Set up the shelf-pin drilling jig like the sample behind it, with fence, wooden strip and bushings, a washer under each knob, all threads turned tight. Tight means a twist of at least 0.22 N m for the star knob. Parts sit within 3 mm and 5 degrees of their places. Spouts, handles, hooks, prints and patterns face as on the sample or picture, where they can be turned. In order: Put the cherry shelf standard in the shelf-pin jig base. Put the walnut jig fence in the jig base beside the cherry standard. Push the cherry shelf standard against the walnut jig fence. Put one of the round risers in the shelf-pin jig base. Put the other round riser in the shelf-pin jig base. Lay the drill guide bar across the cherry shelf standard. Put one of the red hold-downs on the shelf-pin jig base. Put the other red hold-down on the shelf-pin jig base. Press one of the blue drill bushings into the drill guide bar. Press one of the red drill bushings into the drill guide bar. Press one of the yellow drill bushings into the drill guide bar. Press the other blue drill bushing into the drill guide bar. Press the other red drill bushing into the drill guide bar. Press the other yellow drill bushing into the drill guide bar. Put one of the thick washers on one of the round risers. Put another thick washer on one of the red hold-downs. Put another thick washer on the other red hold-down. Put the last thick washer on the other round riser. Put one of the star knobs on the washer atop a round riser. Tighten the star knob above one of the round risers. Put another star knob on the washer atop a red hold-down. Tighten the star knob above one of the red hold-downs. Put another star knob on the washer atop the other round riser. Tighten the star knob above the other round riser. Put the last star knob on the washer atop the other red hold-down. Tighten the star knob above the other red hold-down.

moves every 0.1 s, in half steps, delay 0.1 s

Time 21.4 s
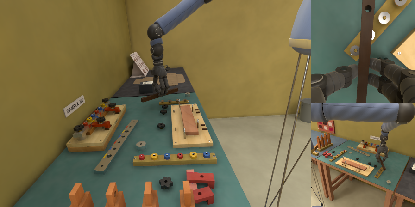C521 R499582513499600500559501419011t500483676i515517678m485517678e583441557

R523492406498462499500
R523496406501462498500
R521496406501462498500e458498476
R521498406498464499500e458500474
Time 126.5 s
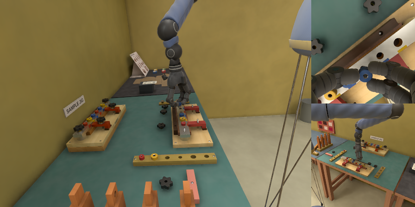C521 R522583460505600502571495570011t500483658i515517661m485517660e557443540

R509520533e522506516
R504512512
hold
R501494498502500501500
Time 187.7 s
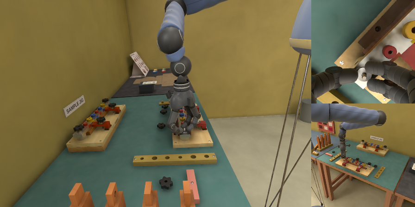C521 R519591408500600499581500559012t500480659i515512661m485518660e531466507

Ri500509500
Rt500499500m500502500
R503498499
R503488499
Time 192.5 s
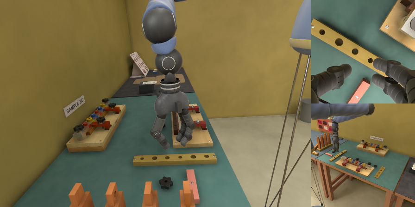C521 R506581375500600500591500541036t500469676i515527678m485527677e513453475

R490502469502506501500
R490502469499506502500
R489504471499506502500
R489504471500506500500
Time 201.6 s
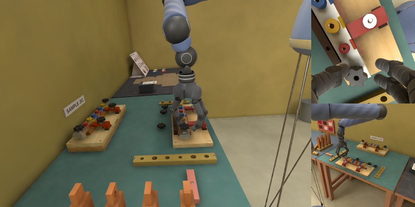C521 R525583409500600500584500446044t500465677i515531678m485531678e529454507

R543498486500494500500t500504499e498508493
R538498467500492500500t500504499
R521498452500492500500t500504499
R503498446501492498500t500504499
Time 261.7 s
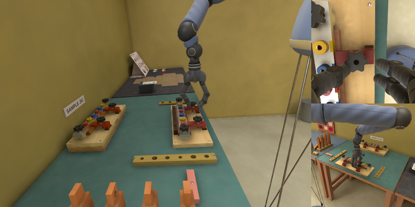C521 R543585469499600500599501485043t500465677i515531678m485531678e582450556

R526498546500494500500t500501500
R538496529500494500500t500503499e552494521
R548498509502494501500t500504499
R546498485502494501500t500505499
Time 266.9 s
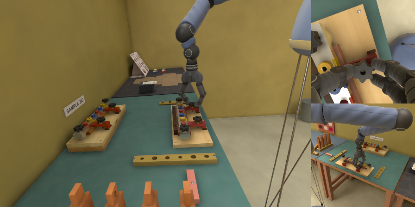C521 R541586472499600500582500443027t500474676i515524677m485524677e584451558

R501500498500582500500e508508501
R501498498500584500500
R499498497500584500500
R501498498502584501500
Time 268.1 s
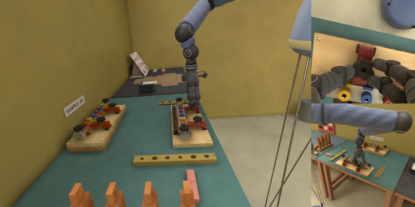C521 R540586472499600500508500400023t500475676i515526678m485517676e586454558

R508498496500520500500
R510498497501542498500
R510498497501534498500
hold
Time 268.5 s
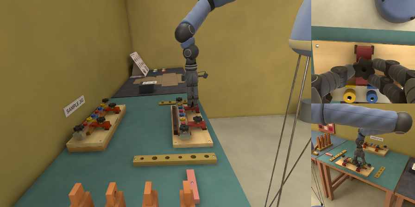C521 R539586472499600500489500401024t500475676i515524677m485519676e586455558

Rt500518493i500484495m500493498
hold
Rt500515495i500487496m500495499
Rt500506498i500495498m500498499
R512496496t500499500i500501500m500501500
Rt500498500i500502500m500502500
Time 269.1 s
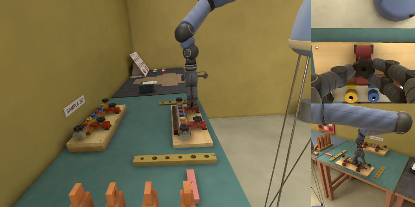C521 R539586472499600500487500401026t500474676i515524678m485519676e586455558

Rt500497500i500503500m500503500
Rm500503500
Ri500502500
R501496496i500501500
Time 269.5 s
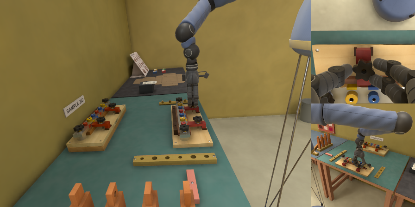C521 R541586472499600500486500401032t500470677i515527678m485522677e587455558

R501478496t500501499
R503456497m500501500e512476509
R508426496e517458512
R512404496m500504500e522450514
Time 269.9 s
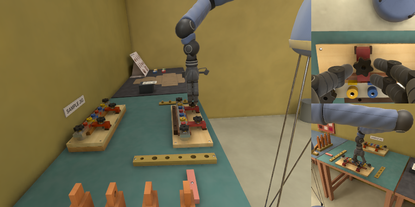C521 R541579472499600500487500401032t500471676i515528678m485523677e587452559

R520396497t500499501i500501500m500504501e527446514
R529400496m500504501e531450515
R525420496m500503501
R518444496e515452505
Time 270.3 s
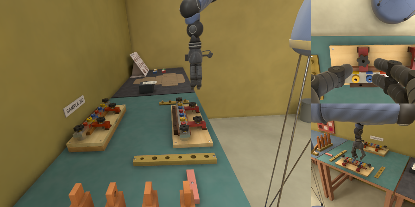C521 R546558471499600500487500401035t500470676i515528678m485527677e592441561

R510470497e506456502
Re504480501
hold
hold
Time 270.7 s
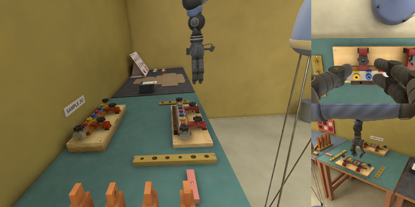C521 R547553471499600500487500401036t500470677i515528678m485528678e593433562

R503496497
R503496497
hold
hold
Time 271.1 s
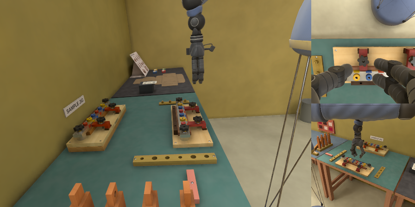C521 R547553471499600500487500401036t500470677i515528678m485528678e593433562

hold
hold
hold
hold
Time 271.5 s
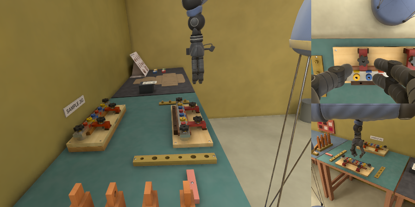C521 R547553471500600500487500401036t500470677i515528678m485528678e593433561

hold
hold
hold
hold
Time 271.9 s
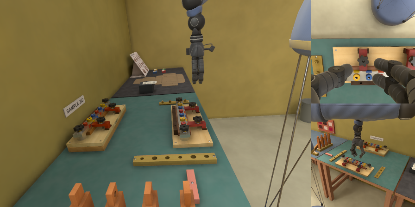C521 R547553471500600500487500401036t500470677i515528678m485528678e593433561

done
